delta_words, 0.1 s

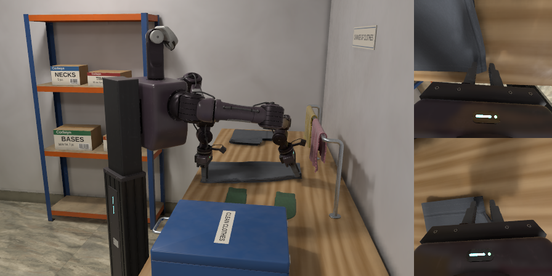R 432 636 1725, 45 89 10, -18 20 -96, 29. L -10 644 1680, 1 100 6, -26 6 -96, 26. Base. Camera 674, 0 26 97, 100 0 0

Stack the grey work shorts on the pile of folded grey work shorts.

R left 3 up 3 near 9 tipnear 3 tipleft 1 L left 2 up 3 near 8 tipnear 3 cw 1 tipleft 1 B500500500
